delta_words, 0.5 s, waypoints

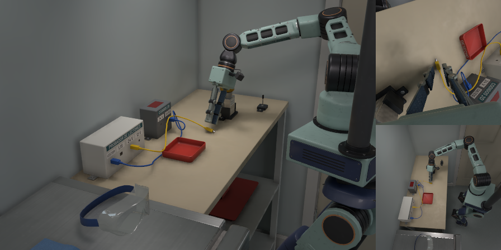R 80 602 1460, -28 89 -35, -56 -45 -69, 27. Base. Camera 652, -1 40 92, 100 2 0

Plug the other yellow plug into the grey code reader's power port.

R left 6 down 20 near 5 tipaway 0 close 6 B500500500
